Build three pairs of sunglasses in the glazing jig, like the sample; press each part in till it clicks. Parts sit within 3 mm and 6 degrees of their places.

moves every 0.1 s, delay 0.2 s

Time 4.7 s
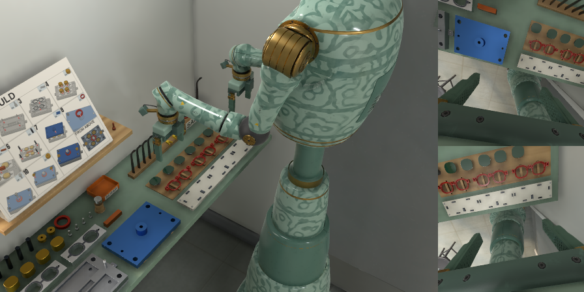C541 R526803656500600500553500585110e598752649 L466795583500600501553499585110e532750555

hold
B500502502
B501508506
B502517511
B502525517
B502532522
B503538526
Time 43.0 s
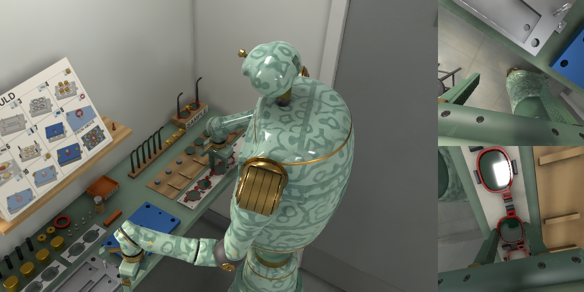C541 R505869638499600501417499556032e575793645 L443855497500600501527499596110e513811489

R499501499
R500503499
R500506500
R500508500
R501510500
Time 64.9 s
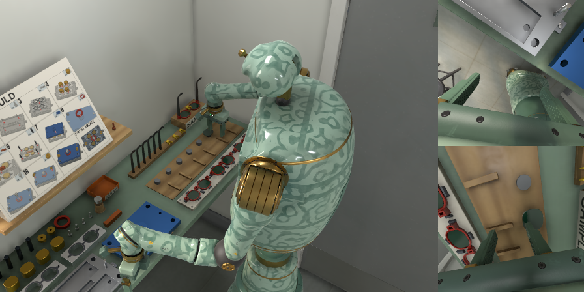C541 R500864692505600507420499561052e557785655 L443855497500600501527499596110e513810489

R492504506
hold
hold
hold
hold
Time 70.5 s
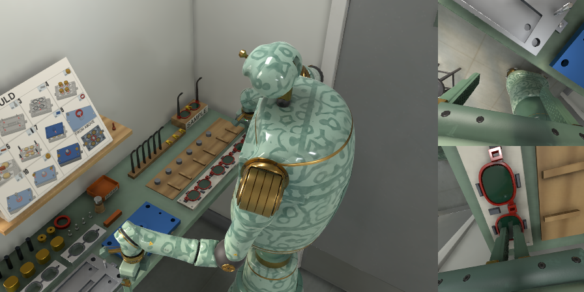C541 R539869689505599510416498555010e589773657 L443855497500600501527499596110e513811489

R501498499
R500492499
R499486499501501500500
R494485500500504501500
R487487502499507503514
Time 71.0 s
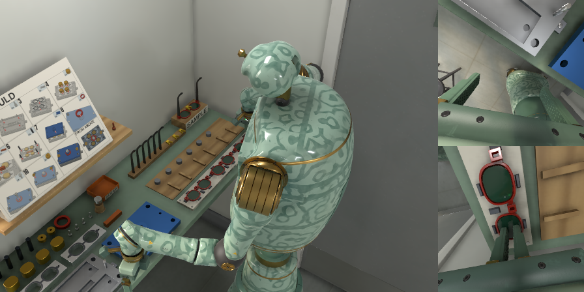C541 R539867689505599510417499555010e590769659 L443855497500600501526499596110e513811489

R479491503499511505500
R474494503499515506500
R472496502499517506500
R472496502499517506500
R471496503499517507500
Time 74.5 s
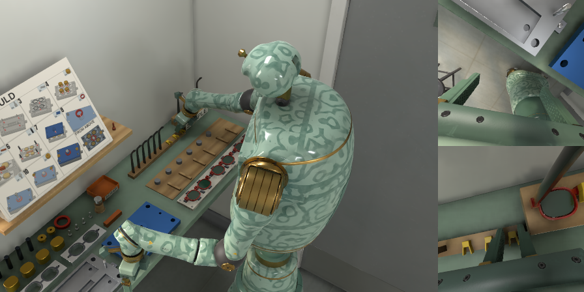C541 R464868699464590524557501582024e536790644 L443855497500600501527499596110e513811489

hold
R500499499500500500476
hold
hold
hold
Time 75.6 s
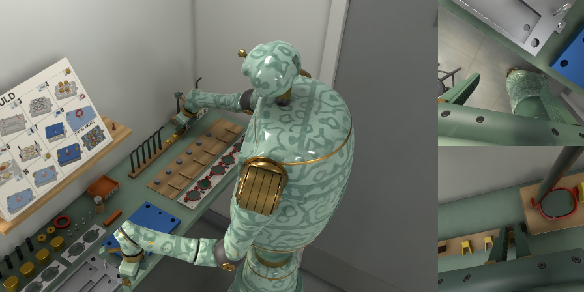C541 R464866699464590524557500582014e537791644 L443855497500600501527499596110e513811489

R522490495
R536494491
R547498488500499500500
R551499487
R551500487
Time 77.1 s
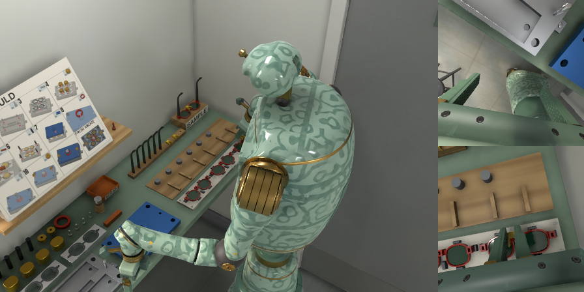C541 R529864684464590524555500583014e606782639 L443855497500600501527499596110e513811489

hold
R500500500
hold
R499501500
R499502500
R500503500
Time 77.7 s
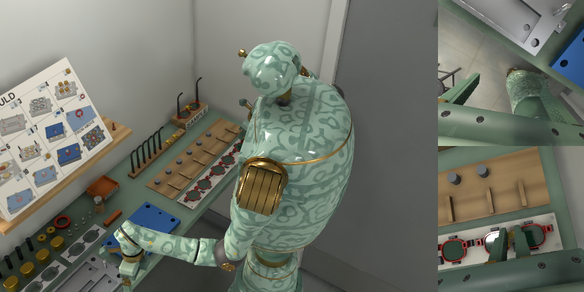C541 R530864683464590524555500583014e606781639 L443855497500600501527499596110e513811489

R501503500
R501503500
R500502500
hold
R500500499
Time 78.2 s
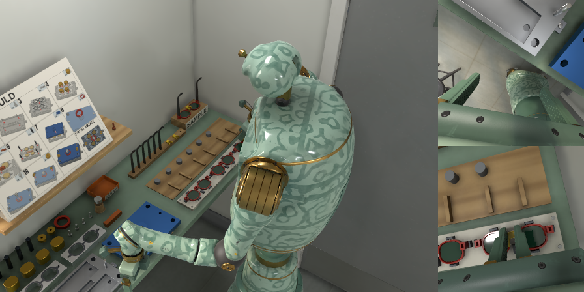C541 R530866684464590524555499583014e606782638 L443855497500600501527499596110e513811489

hold
hold
R500503500
R500507500
R500509500
R501512500499500499500
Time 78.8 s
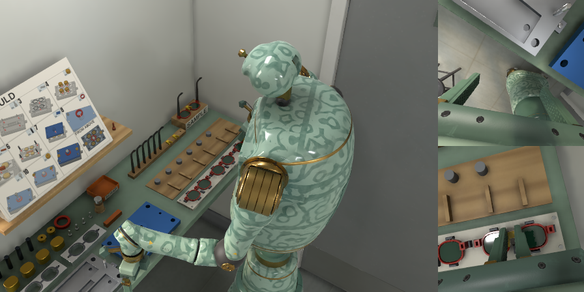C541 R530866683464590525555499583014e605783638 L443855497500600501527499596110e513811489

R501513500
R501512500
R501506500
R500500500
R500498500
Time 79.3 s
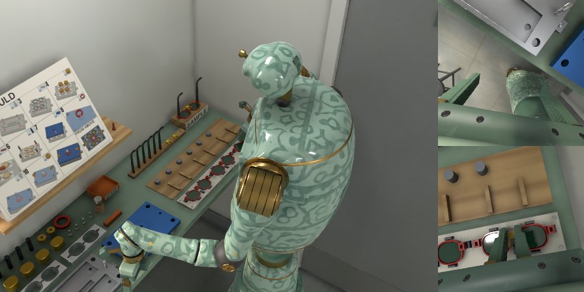C541 R530867683464590525555499583014e605783638 L443855497500600501527499596110e513811489

R500498500
hold
hold
R500499500
hold
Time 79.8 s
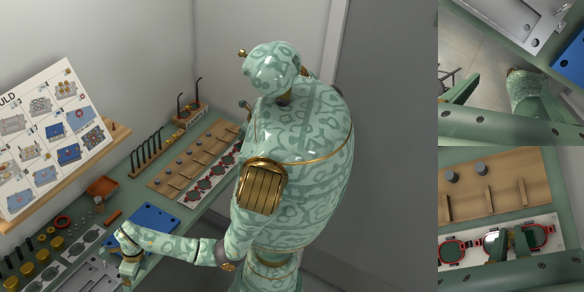C541 R530866683464590524555500583014e605782639 L443855497500600501527499596110e513811489

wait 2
R500504500
R500508500
R500510500
R500514500
hold
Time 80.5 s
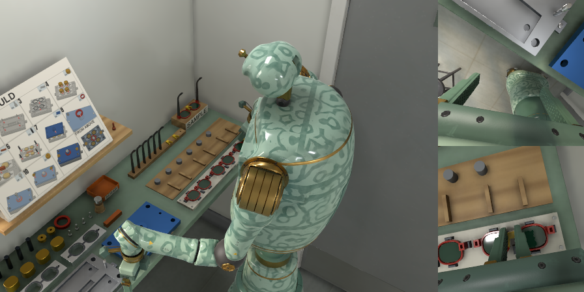C541 R530867683464590525555499583014e605783639 L443855497500600501527499596110e513811489

R501512500
R501506499
R501499499
R501496499
R500495500
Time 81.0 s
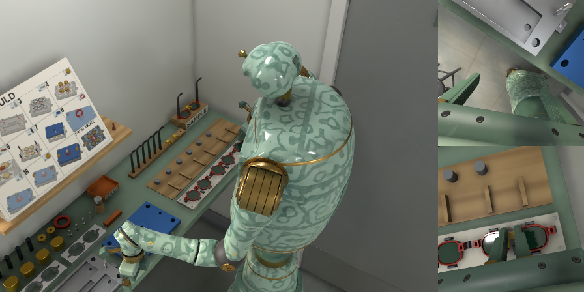C541 R530867683465590524555499583014e605783639 L443855497500600501527499596110e513811489

hold
hold
hold
R500502500
R500504500
hold
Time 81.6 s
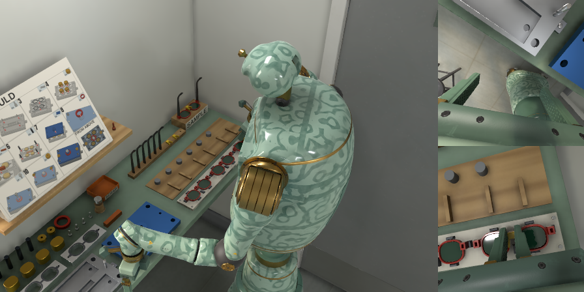C541 R530866684464590524555500583014e605782639 L443855497500600501527499596110e513811489

R500501500500500500510
R500500500500500500509
R500500499
hold
R501499500
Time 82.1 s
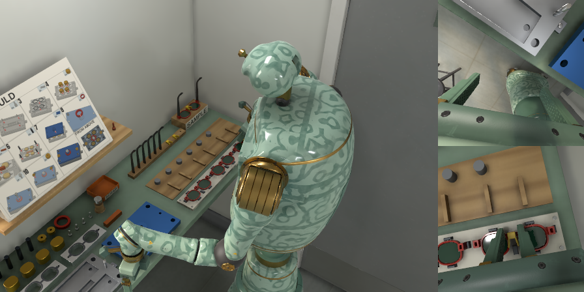C541 R530867684464590524555500583023e605783639 L443855497500600501527499596110e513811489

R500495500
R500489500
R500482500
R498476499500500500494
R487476496
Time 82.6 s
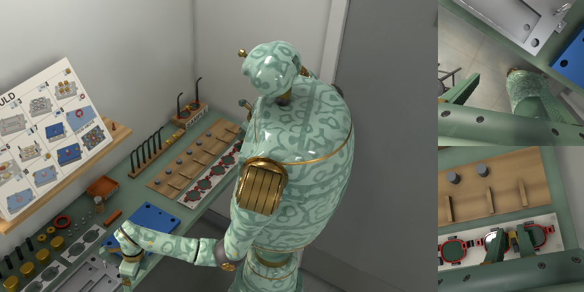C541 R530862683464590524555500583023e607780640 L443855497500600501527499596110e513811489

R473481493
R459487490e478516505
R452493487500501500500
R450495486
R449495485
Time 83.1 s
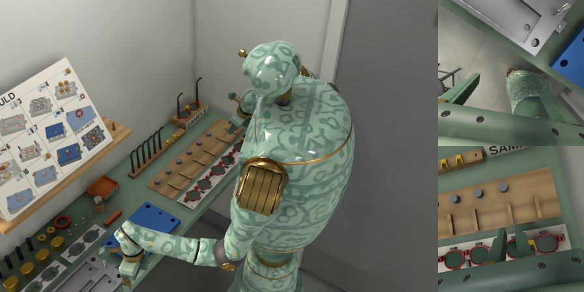C541 R514854679465590524556500583017e599784642 L443855497500600501527499596110e513811489

R449495485
R449495486
R450496486
R449495486
R449495486
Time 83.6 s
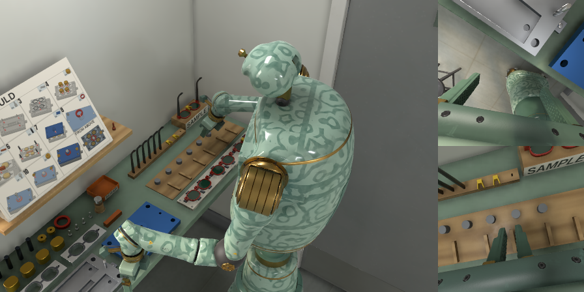C541 R486851671465590524556500583017e576795643 L443855497500600501527499596110e513811489

R449495486
R449496488500501501500
R453497492
R463498497
R477500503
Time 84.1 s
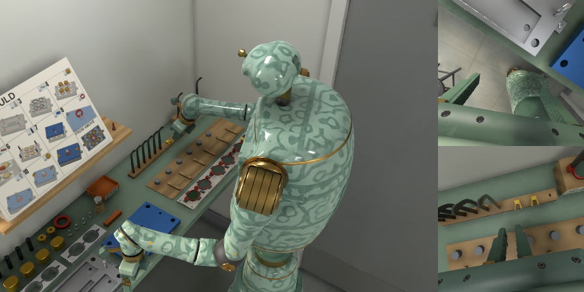C541 R458850664465590524557500582017e548799637 L443855497500600501527499596110e513811489

R489501504
hold
hold
hold
R496501504
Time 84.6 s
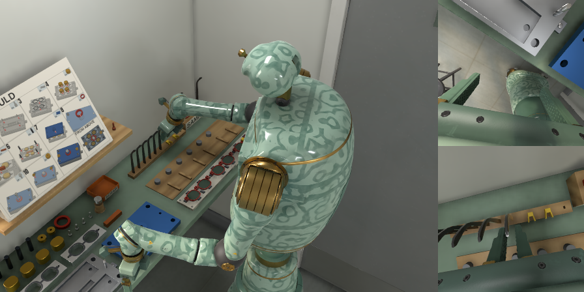C541 R451850665465590524557500582017e542798636 L443855497500600501527499596110e513811489

R491502508
R486503510
R484504511
R488503508
R493501505
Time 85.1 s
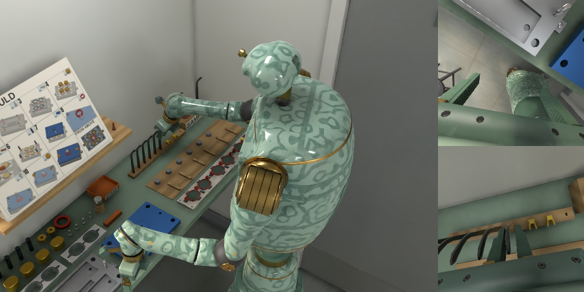C541 R446851669465590524557501582017e535796637 L443855497500600501527499596110e513811489

R496500503
hold
hold
R500500500500500500483
hold
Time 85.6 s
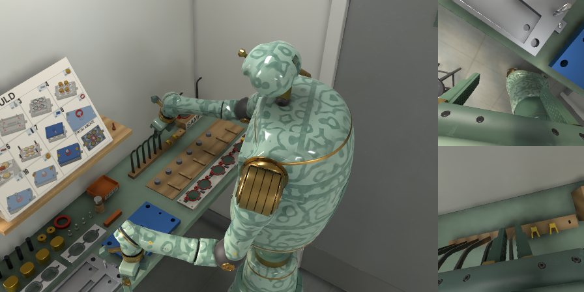C541 R443852671464590524557501582017e532794636 L443855497500600501527499596110e513811489

hold
R501499500
hold
R501496500
R500493500
R500489500
R502487500
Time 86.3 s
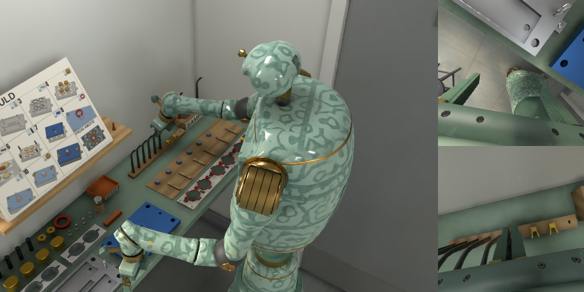C541 R443851671464590524557501582004e532794637 L443855497500600501527499596110e513811489

R509487502
R519488505
R533492509
R545496512
R550498513
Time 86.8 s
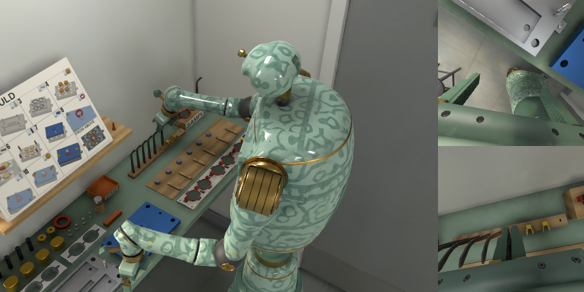C541 R449844672464590524557501582004e541796640 L443855497500600501527499596110e513811489

R550498513
R550499514
R549499514
R550499514500499500500
R550499513
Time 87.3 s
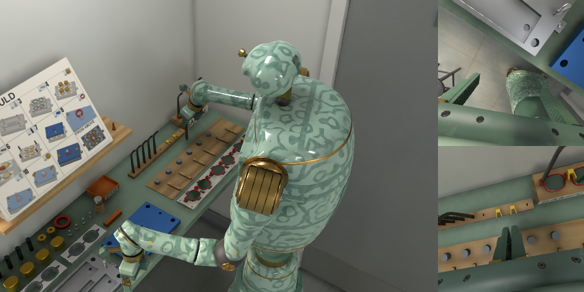C541 R476843680464590524557500582004e568793647 L443855497500600501527499596110e513811489

R550499513
R550499514e541484497
R549498514500500499500e538486493
R550499513
R550499513
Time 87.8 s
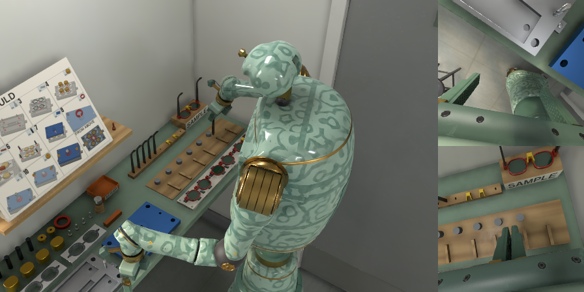C541 R503842688464590524556500583004e593784647 L443855497500600501527499596110e513810489

R550499514
R549499514
R546500513e524491485
R537500510e517494487
R524501506e510496492
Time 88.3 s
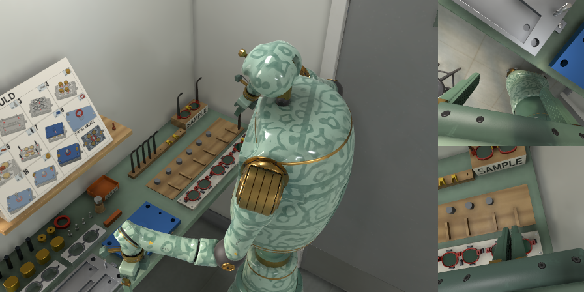C541 R531842695464590524555500583004e610776640 L443855497500600501527499596110e513811489

R512501503e505498496
hold
hold
R499499500500499500500
hold
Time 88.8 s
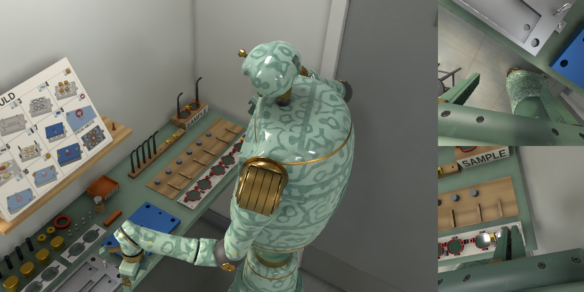C541 R540842698464590524556500583004e613775638 L443855497500600501527499596110e513811489

R501503500500500500500
R501508500500501500500
R500510500500502500500
R501509500
R501508500
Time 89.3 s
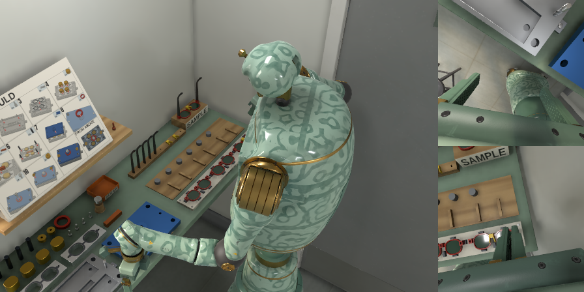C541 R540845698464590524556500583004e612777637 L443855497500600501527499596110e513811489

R500505500
R500504500
R500504499
R500503499
hold
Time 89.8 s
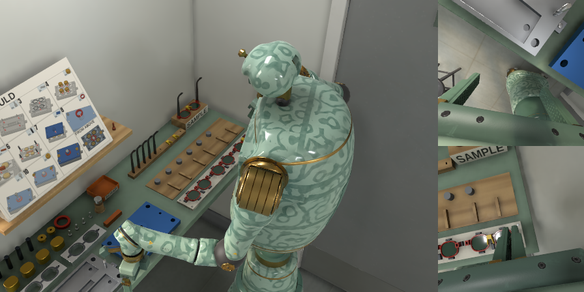C541 R540848698465590525556500583004e611778637 L443855497500600501527499596110e513811489

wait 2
R500503500
R500508500
R500510500
R500513500
R500514500
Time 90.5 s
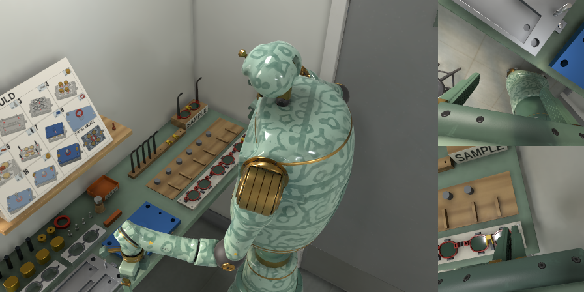C541 R540849698465590525556499583004e610779637 L443855497500600501527499596110e513811489

R501513500
R501507500
R501501500
R500498500
R500497500
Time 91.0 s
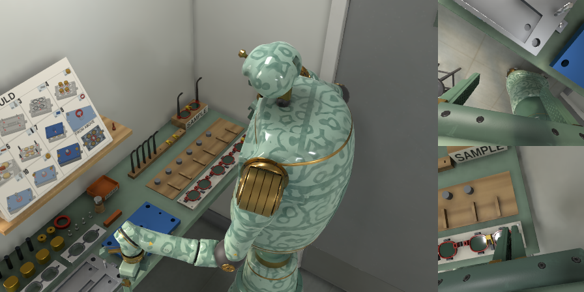C541 R540849698465590525556499583004e610779637 L443855497500600501527499596110e513811489

R500496500
hold
hold
R500500500
hold
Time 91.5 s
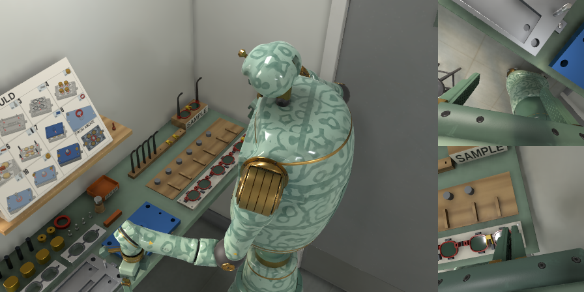C541 R540848698465590525556500583004e611778637 L443855497500600501527499596110e513811489

R500501499
R500503499
R500502500
R500500500500500500510
R500500500500500500509
hold
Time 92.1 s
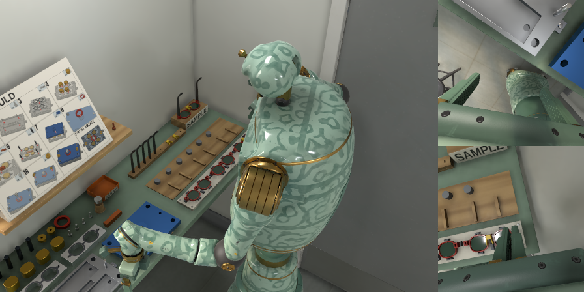C541 R540849698465590525556500583004e610778637 L443855497500600501527499596110e513811489

hold
R500499500
R499495501
R496490503
R490489506
R485491508
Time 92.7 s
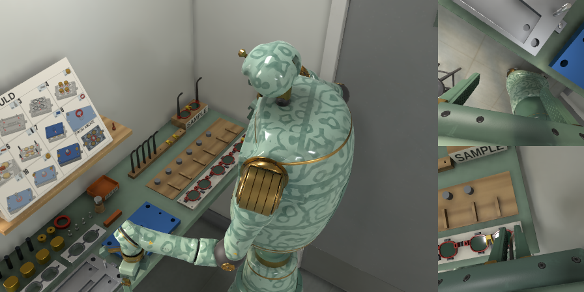C541 R539848698465590525557500582013e610778638 L443855497500600501527499596110e513811489

R482497504
R479503496500500500504
R470504486
R461502478e481515503
R455501475
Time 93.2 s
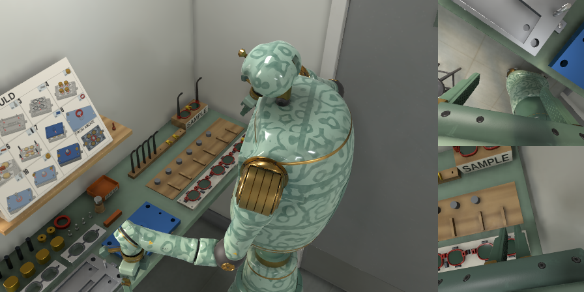C541 R529846699465590524557500582017e604779643 L443855497500600501527499596110e513811489

R455501475
R455501476
R455501475
R454501475
R454500475
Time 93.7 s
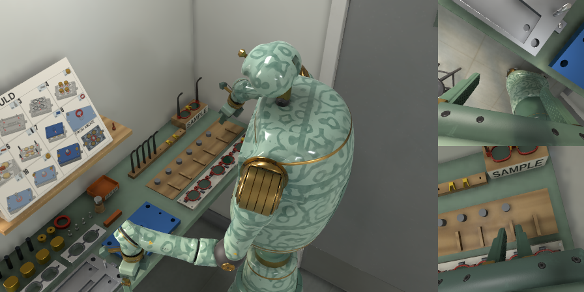C541 R505847685465590525557500582017e589789644 L443855497500600501527499596110e513811489

R455500475
R455501475
R455501474
R455501475
R454501475
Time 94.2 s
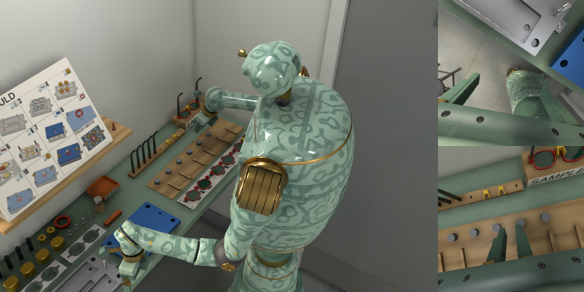C541 R480848672465590524557500582017e568798641 L443855497500600501527499596110e513811489

R454501475
R455501478
R456501482
R466502492
R478502501
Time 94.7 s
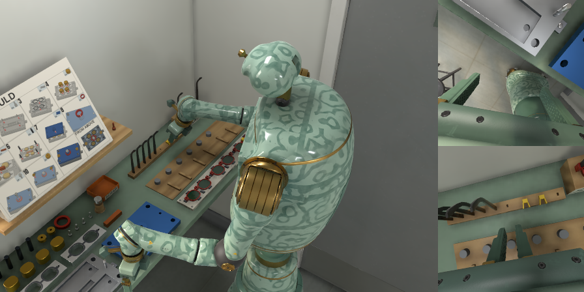C541 R455849659465591524557500582017e543801633 L443855497500600501527499596110e513811489

R491501503
R498500501
hold
hold
R496501504
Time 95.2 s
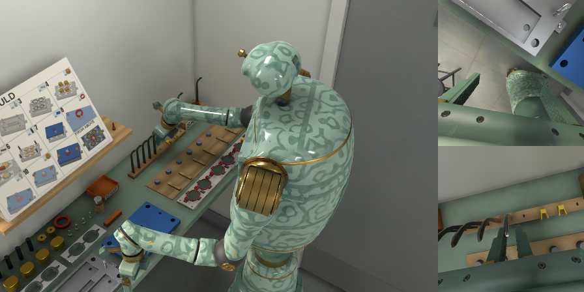C541 R447850658465591524557500582017e537800632 L443855497500600501527499596110e513811489

R490502508500500501500
R486503510
R485503511
R488502509
R492501505
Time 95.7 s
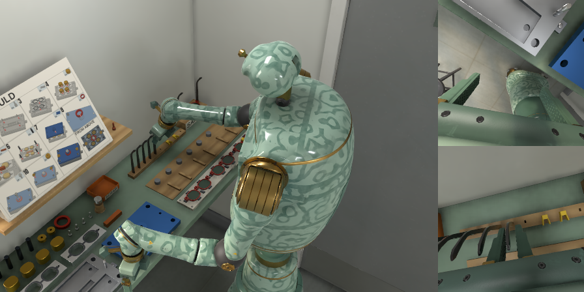C541 R442851662464590524557501582017e531797632 L443855497500600501527499596110e513811489

R496501503
hold
hold
R500500500500500500483
hold
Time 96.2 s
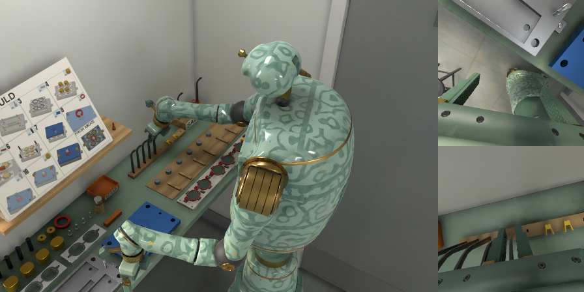C541 R438852664464590524557501582017e528795632 L443855497500600501527499596110e513811489

hold
hold
R501499499
R501496499
R500492500
R500489500
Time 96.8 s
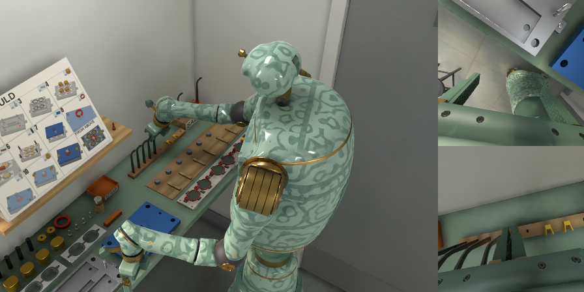C541 R439852664464590524557501582004e528795632 L443855497500600501527499596110e513811489

R502487500
R511487501
R523487501
R537492502
R549496503
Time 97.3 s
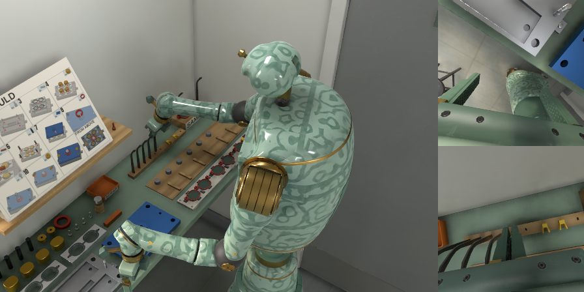C541 R442846664464590524557501582004e534797634 L443855497500600501527499596110e513811489

R554498503
R555498503
R555499503
R555499504
R555499504500500499500
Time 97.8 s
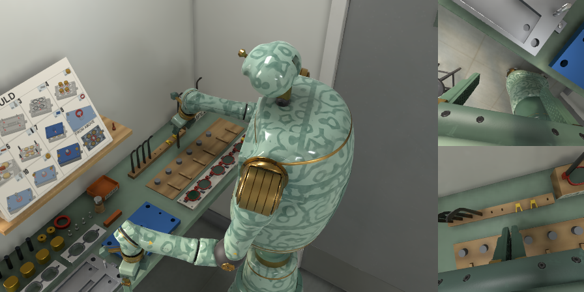C541 R469843666464590524557501582004e563800639 L443855497500600501527499596110e513811489

R554499503
R555499503
R554499503e551482492
R554499504e549481488
R552499503e546480486
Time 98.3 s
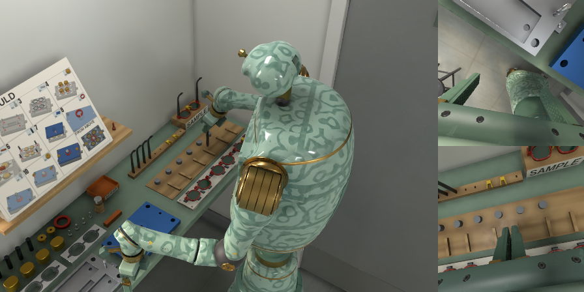C541 R498842668464590524556500583004e592792639 L443855497500600501527499596110e513810489

R540500502e534484487
R528501502e522489489
R515501502
hold
hold
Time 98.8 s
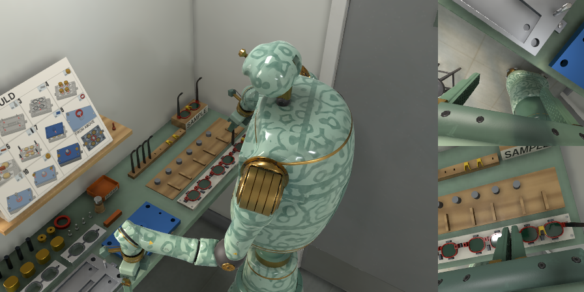C541 R520842669464590524556500583004e608784633 L443855497500600501527499596110e513810489

hold
R500505500
R500510500
R500511499
R500509500
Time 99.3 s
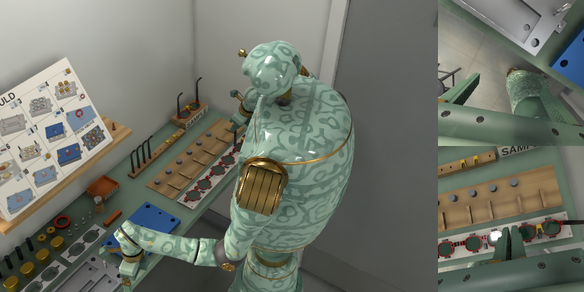C541 R520845669464590524556500583004e608785632 L443855497500600501527499596110e513810489

R500506500
R500505499
R500504500
R500503500
hold
